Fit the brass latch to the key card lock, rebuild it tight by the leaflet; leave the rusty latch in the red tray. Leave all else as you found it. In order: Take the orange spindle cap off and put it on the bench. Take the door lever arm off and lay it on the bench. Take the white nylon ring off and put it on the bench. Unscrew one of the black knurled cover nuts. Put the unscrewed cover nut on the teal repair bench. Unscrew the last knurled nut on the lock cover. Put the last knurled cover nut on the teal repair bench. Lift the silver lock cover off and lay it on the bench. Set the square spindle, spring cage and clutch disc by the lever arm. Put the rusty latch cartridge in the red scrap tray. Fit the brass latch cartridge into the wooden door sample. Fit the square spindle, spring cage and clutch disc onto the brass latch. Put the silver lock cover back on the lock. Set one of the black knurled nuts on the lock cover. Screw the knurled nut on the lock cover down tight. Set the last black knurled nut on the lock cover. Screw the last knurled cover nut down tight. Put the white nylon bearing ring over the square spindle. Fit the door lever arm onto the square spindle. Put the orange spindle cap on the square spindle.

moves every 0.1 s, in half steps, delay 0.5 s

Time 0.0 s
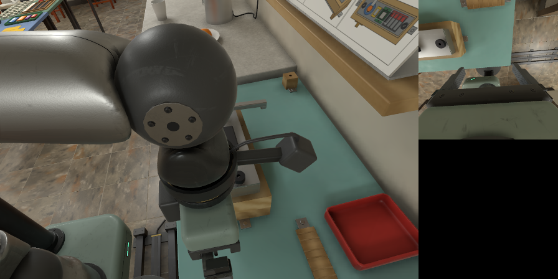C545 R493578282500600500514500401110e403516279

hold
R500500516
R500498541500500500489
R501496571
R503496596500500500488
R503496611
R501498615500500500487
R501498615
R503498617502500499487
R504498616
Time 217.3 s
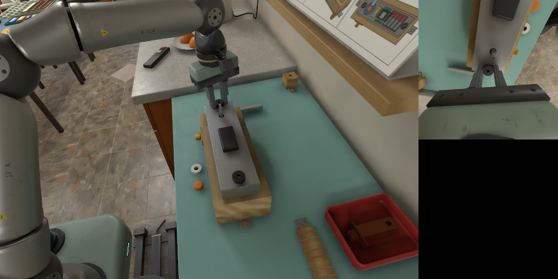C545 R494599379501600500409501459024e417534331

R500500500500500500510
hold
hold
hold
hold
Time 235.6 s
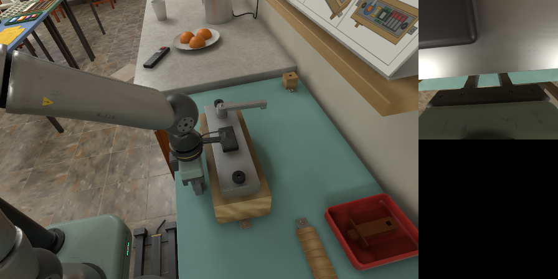C545 R477627335500600500514500401040e412519297

hold
hold
hold
R500494500
R500482500
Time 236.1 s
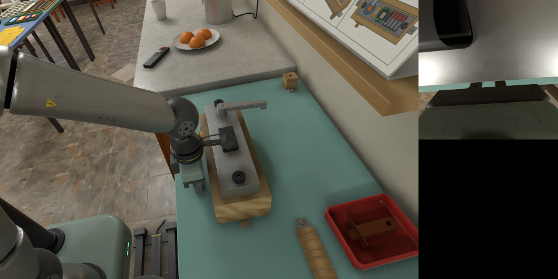C545 R477628335500600500514500401023e412519297

R501450502
R504418507
R508396516
R514388527
R522390539
R529396554
R538412572
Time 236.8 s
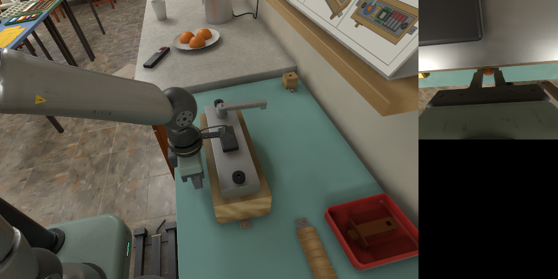C545 R477621335500600501514500401023e411518294

R547430586e524524599
R553456596
R551484597
R541516572
R527536545
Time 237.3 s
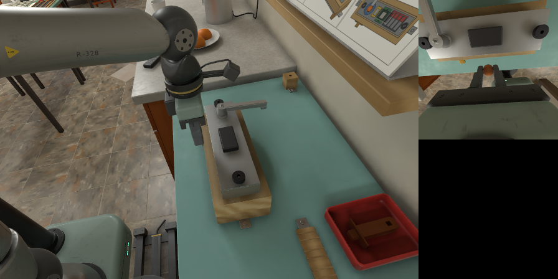C545 R483591345500600500514500401023e410518291

R512532521
R504520507
hold
hold
hold
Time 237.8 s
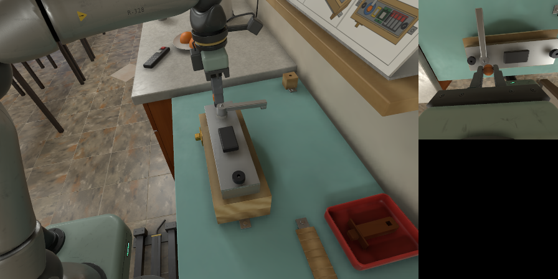C545 R495585367500600500514500401023e419526316

R500510500
R500518500
hold
R500504500
hold
hold
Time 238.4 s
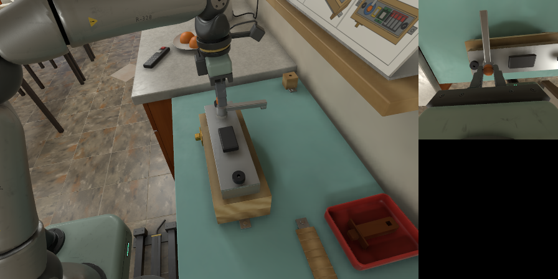C545 R496589369500600500514500401023e421528319

R500504500
R500508500
R500512500
R500514500
R501514502
hold
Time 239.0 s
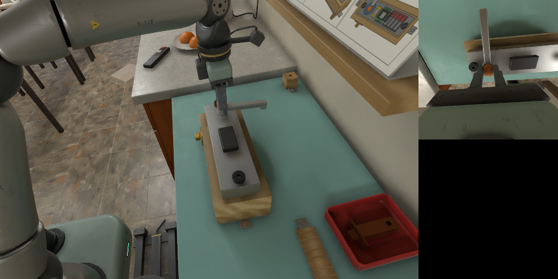C545 R496591369500600500514500401023e421528319

hold
hold
R501504502
R501494502
R500492500
